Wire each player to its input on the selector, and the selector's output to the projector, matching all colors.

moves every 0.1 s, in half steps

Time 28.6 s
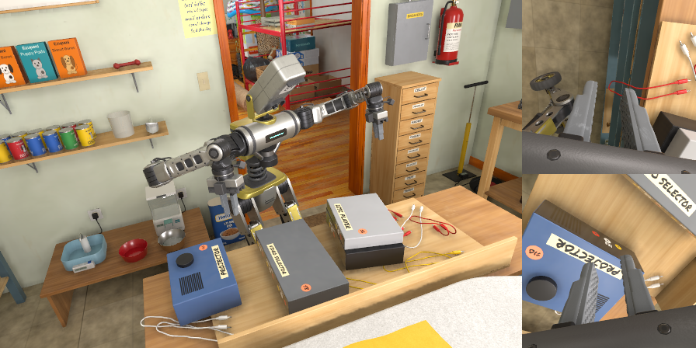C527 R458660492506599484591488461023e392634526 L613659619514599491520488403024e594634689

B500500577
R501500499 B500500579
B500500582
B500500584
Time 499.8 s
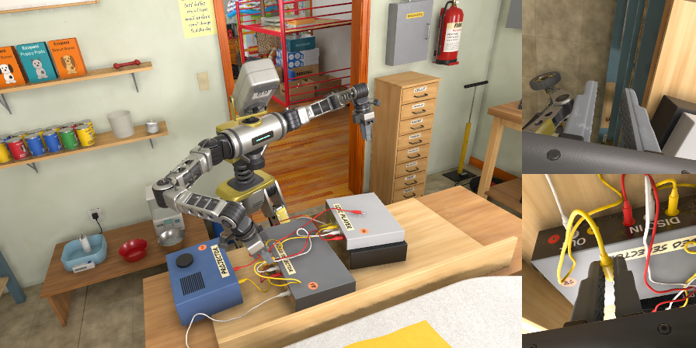C527 R486687465540591512471500596010e406639501 L599659618514599491524488404024e577634687

hold
hold
R488508488 L490506480500496504500
R476518476 L477512454498490508500
R468528465 L461518422499482513500
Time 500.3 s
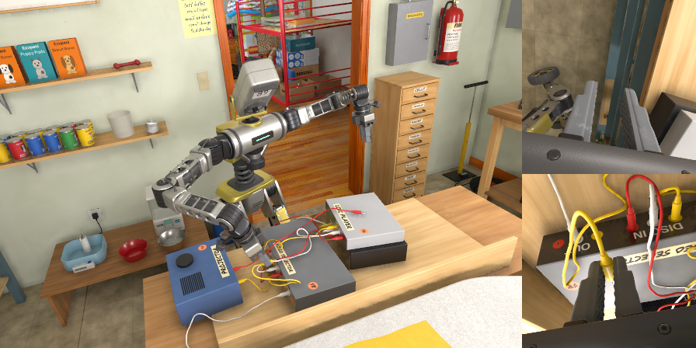C527 R484689462540591512471500596010e405640501 L597660613512599491527488405024e579633684

R465530462 L450524399497478516500
R466536464 L442528387496476518500
R471542469 L440528384493474519500e533480410
R481548480 L440526382492474518500
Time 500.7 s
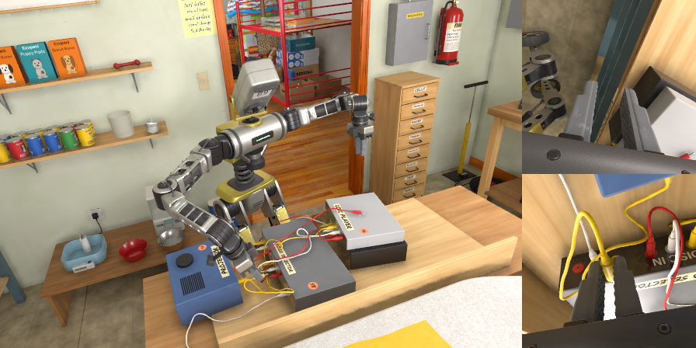C527 R477696455540591512471500596010e406642501 L585666590501599490545490411024e587629666

R490554493 L443524381492474518500
R499552502 L441526380492474518500
R506546507 L442524378490474517500
R515530511 L442522378488474516500
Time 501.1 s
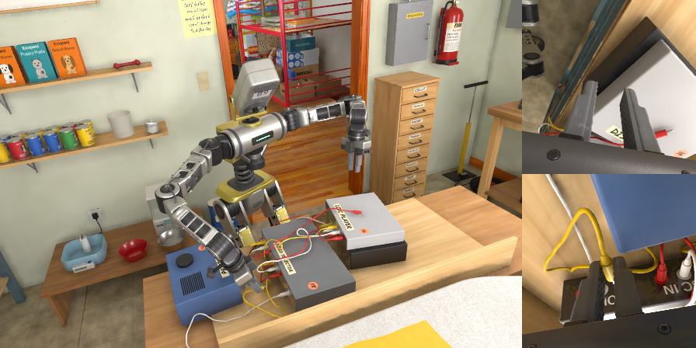C527 R476706454540591512471500596010e407645501 L574670568492598485560493420024e591628644

R519516516 L444520379488474516500e494504404
R515504511 L444520379486474516500e488506408
L445522377484474515500e481512407
R500500500 L445522377484474515500
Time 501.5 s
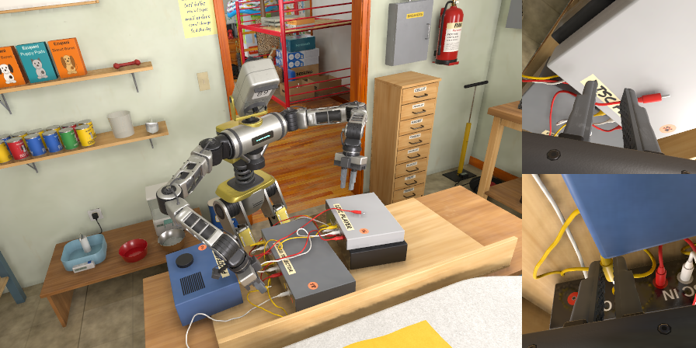C527 R479709457540591512471500596010e407646501 L560676539483595473576495436024e588630624

L445520377484474515500
L447522378483476512500
L447522376483476512540
L447524376482474511540
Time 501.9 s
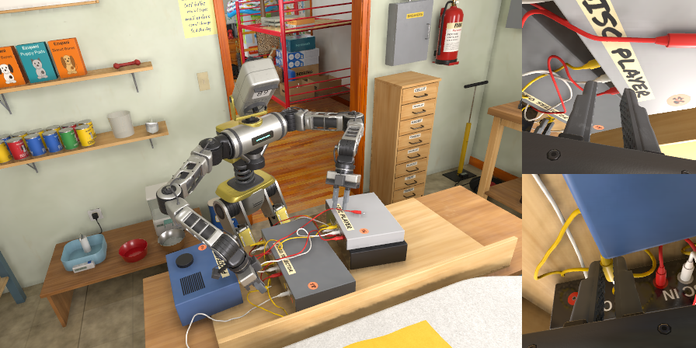C527 R479709457540591512471500596010e407646501 L548681513480589460587498451026e580634604

L449526377482474509540
L451530378481476509531
L451532378481476509500
L454534381481476507500
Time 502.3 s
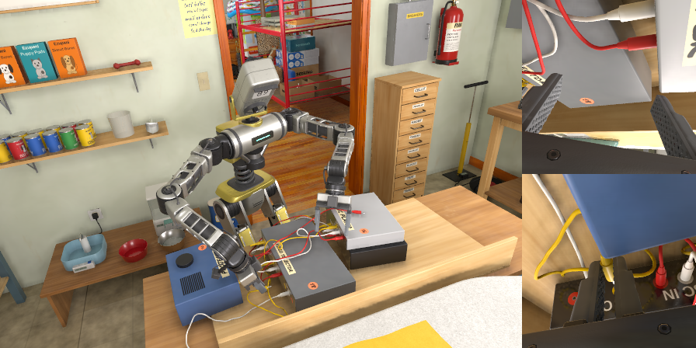C527 R479709457540591512471500596010e407646501 L537687488482582446595500468088e565641587

R500500500501500498500 L457534389482476505500
L469542419486482502500
L483552450488490501500
L498550477
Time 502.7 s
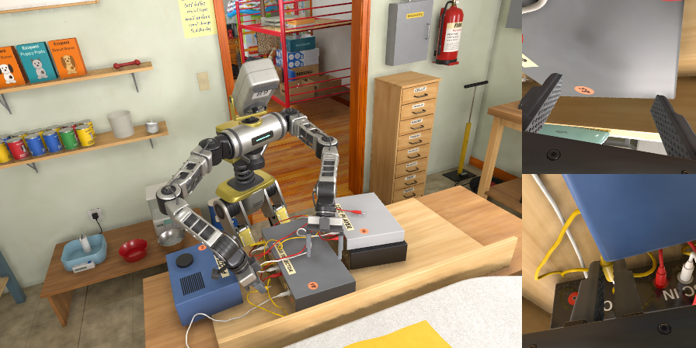C527 R479709457541590512471500596010e407646501 L529695471486577437598501479088e547647576

L503542493
L505532498
L503526499
L502524501
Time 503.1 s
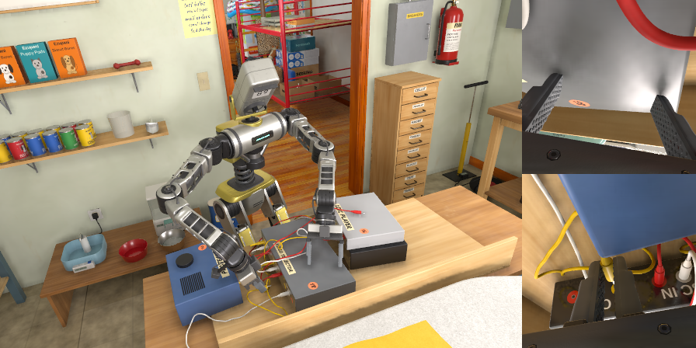C527 R479709457541590512471500596010e407646501 L529701469487575435598500480088e544651576

hold
hold
hold
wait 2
R501504494
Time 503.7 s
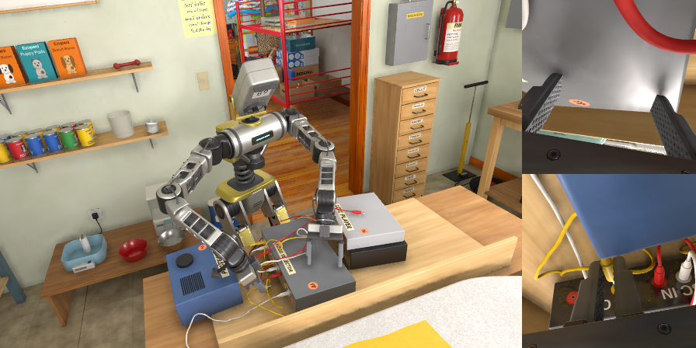C527 R479709457541590512471500596010e407646501 L529701469487574434598500480088e545651576

hold
hold
hold
R509492500
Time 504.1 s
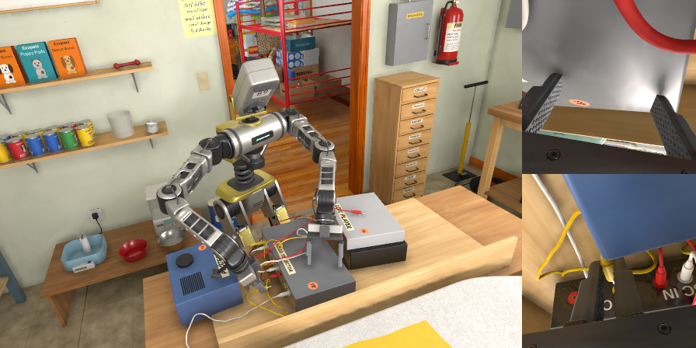C527 R479709457541590512471500596010e407646501 L529701469487574434598500480088e545651576

R516484503
R530488507
R538500509
R540506508
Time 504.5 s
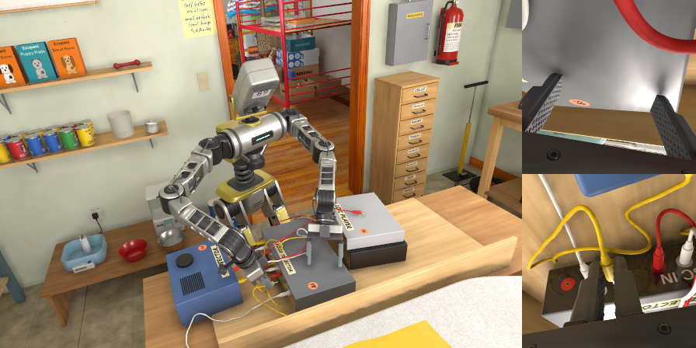C527 R484707458541590512471500596010e410646500 L529701469487574434598500480088e545651576

R536510508
R521518503
R507526499
R502528496500502500500
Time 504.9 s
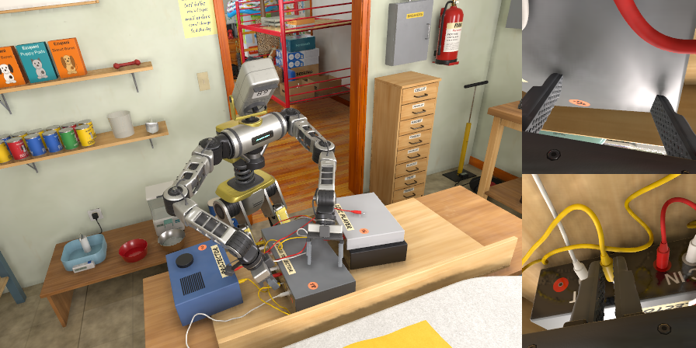C527 R489710460541590512471500596010e413647499 L529701469487574434598500480088e545651576

R503526499
R507518499
R512510499
R509504500
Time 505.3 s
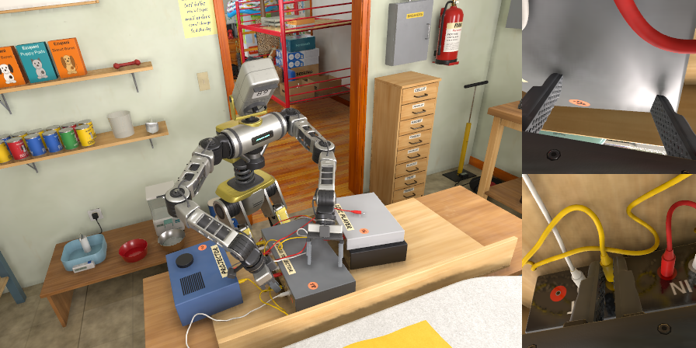C527 R490713460541591512472500596010e414649499 L529701469487574434598500480088e545651576

hold
hold
R511502501 L500526500
R521502503
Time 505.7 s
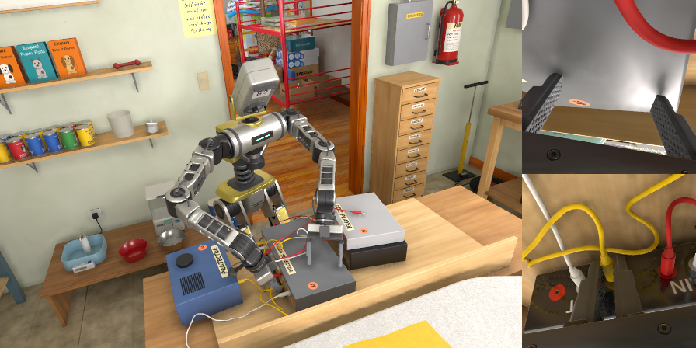C527 R491713460540591512472500596010e414649499 L529701469487574434598500480088e545651576

R526502506 L498528499
R531502505 L496530500
R536502508 L491532500
R536502508 L487534500
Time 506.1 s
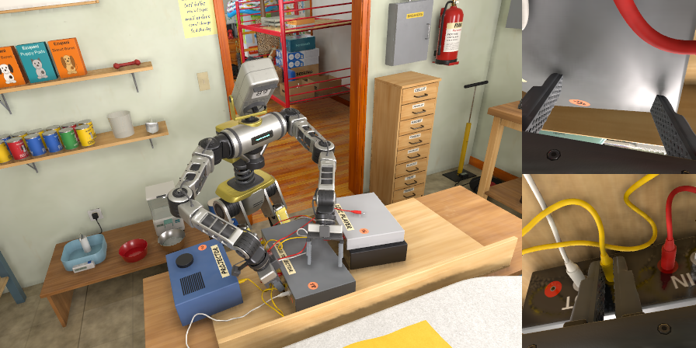C527 R493713461539592511472500596010e417649499 L529701469487574434598500480088e545651576

R534502507
hold
hold
R526502506 L488534501
R517502501 L490534502
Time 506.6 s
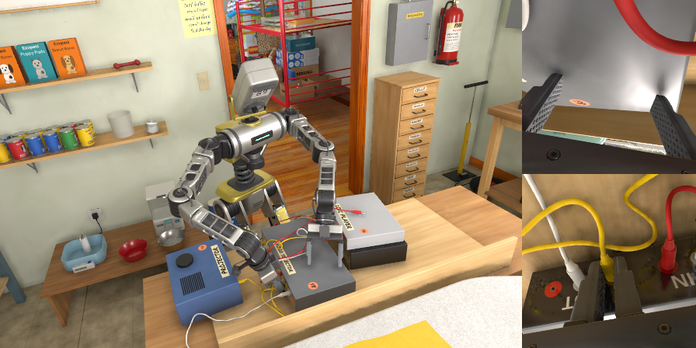C527 R493713461538592511472500596010e417649499 L529701469487574434598500480087e545651576

R507502499 L496534505
R500502496 L499534506
R497502496 L501534507
hold
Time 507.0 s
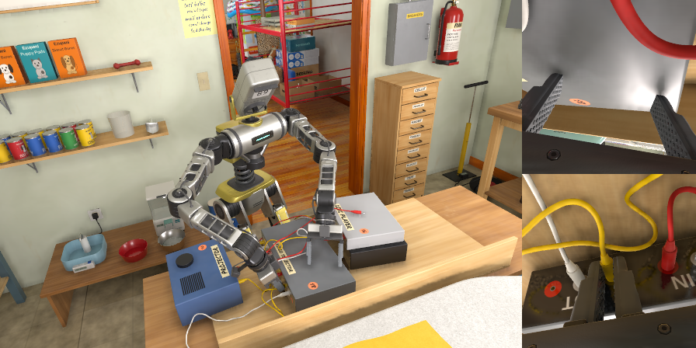C527 R493713461540591512472500596010e416649499 L529701469486573433598500480087e546651576

R497502496500500500500
hold
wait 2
R497502496502500501514 L502532505
L502516505
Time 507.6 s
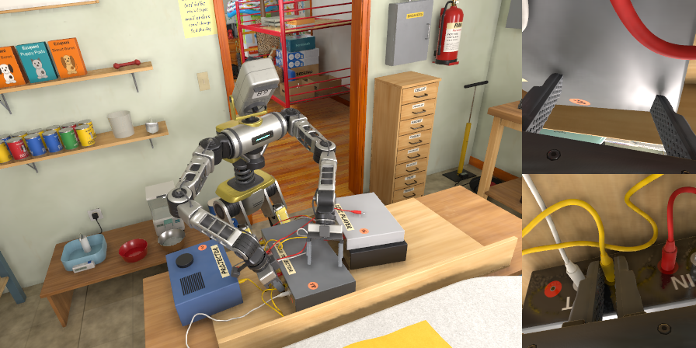C527 R492713461541591512472500596024e416649499 L529701469486573433598500480087e546651576

R495498496 L501496503507500499460
R493478497 L501472503507500499460
R490450498500498500500 L503450508504502500460
R491418500499496502500 L518446542506508496477
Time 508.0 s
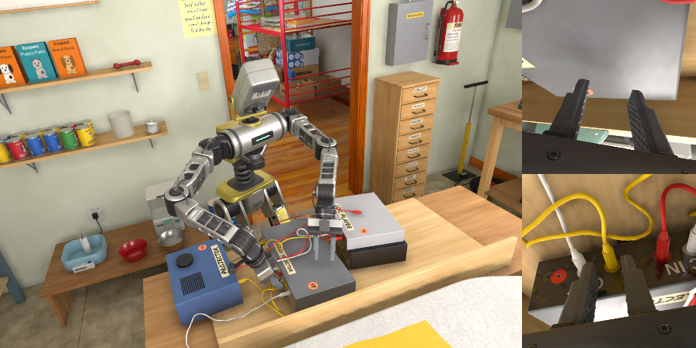C527 R491706460540591513471500596024e414647499 L529695471486576436598500479025e547647576

R499398506498490504500 L535452576511514494500
R517390521497476507500 L546458601516520494500
R532400535495462511500e539456487 L548460611517522492500
R549436551491444515500 L550466614517524492500e583462577
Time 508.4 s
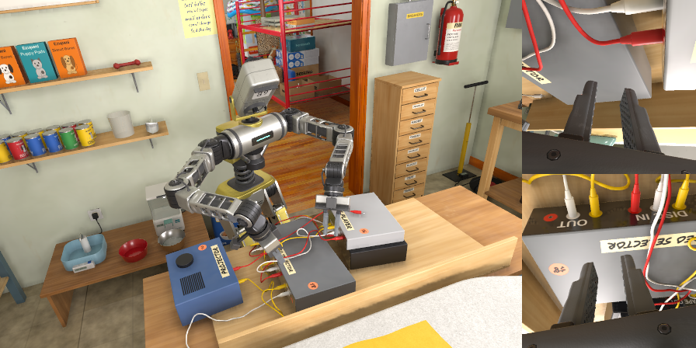C527 R494686464534593516456500590024e417639497 L537687489483582445595498468024e567640588

R559472563487430518500 L553468618517524492500e573466576
R566494566484424519500 L553472618518524491500
R567500564481424518500 L553476618517524488500
R567498564479424512500 L553478618517524488500
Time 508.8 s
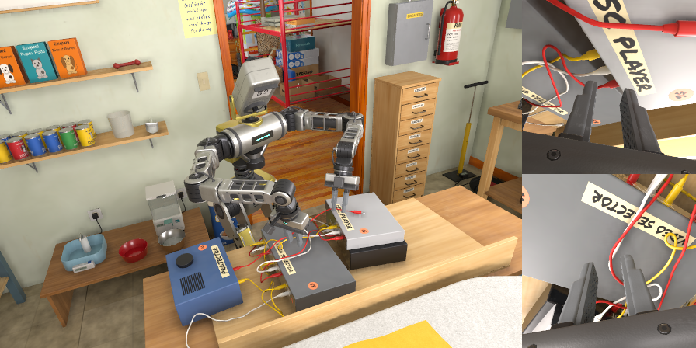C527 R509682479509598516413500549024e434634496 L550680516481589460587496450024e581634605

R570496563478424510500 L554478620517524488500
R571496562477424507500 L554480620517526488500
R571496560476424504500 L555480618515526487500
R573496561476422500500 L555480618513526486500
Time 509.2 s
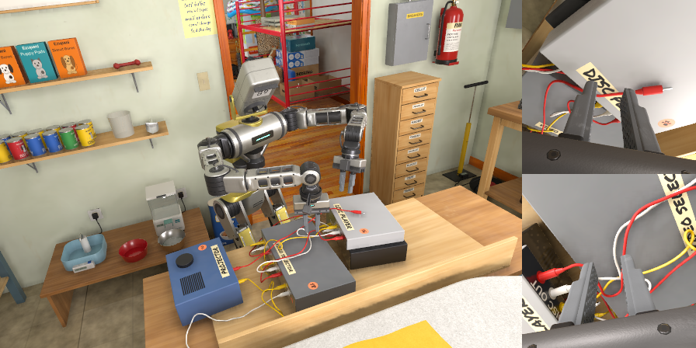C527 R524681492499600500400499494024e451631498 L561675541484595472576494435024e588631623

R575496562476422495500 L555478618514526484500
R578494561476424491500 L557478619512524484500e510486593
R579492561477424487500 L557478619512524484500e503486597
R580484564481424484500 L557480619512526484500e498494598
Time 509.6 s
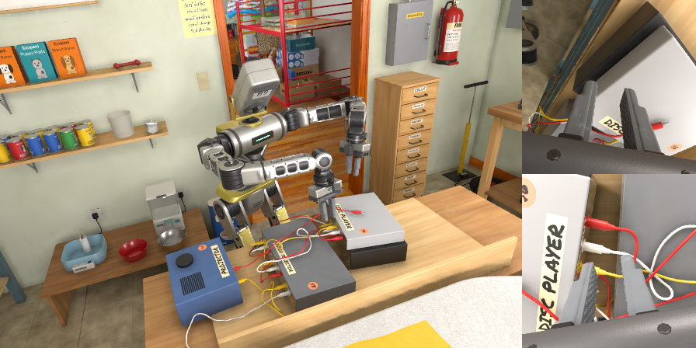C527 R539680504508599487416500446024e462629502 L571671563490598481564492424024e591628644

R580478564482424483500 L556478617509526485500e491496600
R577472562484426482500 L557476615508526482500
R571470560489432482500 L558476617508524482500
R555474548492448483500 L559476616508524482500
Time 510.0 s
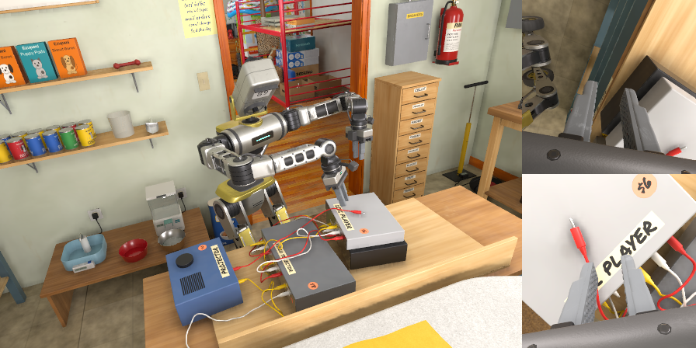C527 R557674519531594486460500408024e470628506 L585666591501599488546489412024e588628664

R538484531496466489500 L559474616508526482500
R519492516498482495500 L556472612507526481500
L553474604504524482500
L541480583504518486500
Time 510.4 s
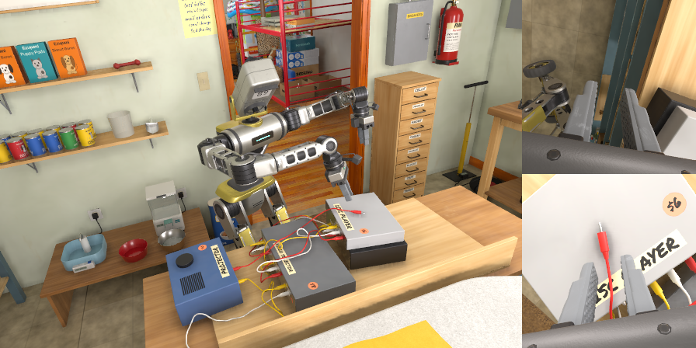C527 R560672522536593489471499404024e472628507 L596660613512599490528487405024e580632683

L528486557504512491500
L515492529503506495500
L507498510501502498500
L502500501
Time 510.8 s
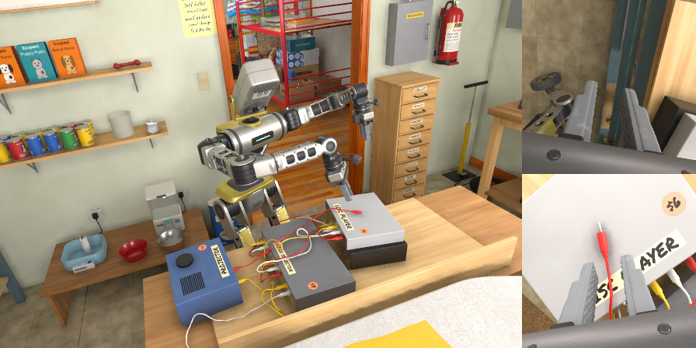C527 R560672522536593489471500404024e471628507 L599659619514599491524488404024e576634688

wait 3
R499500502
R499498502
hold
hold
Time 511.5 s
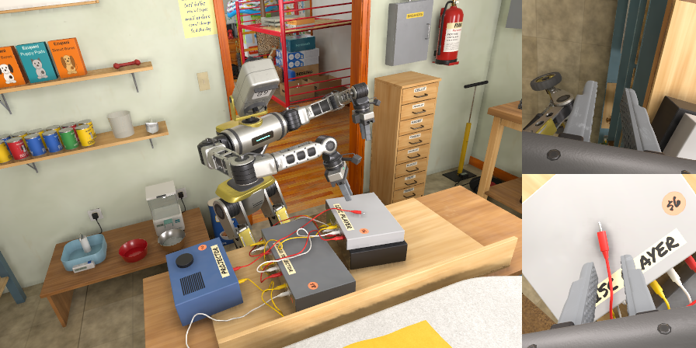C527 R560672522536593489470500404024e471628507 L599659619514599491524488404024e576634688

hold
R508518502
R516538503
R523556502
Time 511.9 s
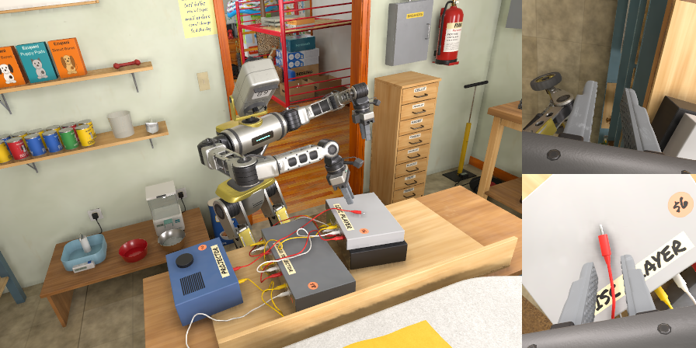C527 R562677522536593489470500404024e473630508 L599659619514599491524488404024e576634688

R526560501
R523554498
R517542497501500498500
R509530495
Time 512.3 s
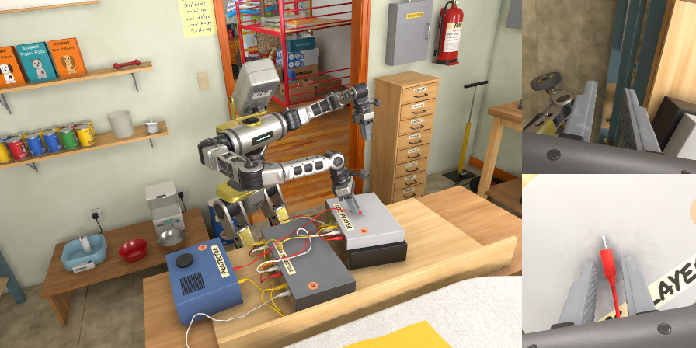C527 R566688522536593489470500405024e477636510 L599659619514599491524488404024e576634688

R503522499
R502512501
hold
hold
R499506502502500501475
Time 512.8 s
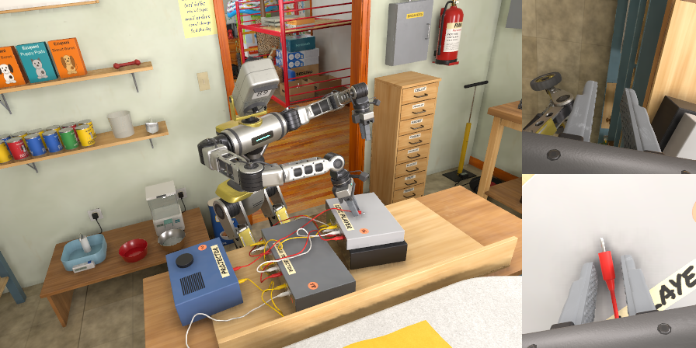C527 R567688521536592489470500405024e477637510 L599659619514599491524488404024e576634688

R501504503
R501504503
hold
hold
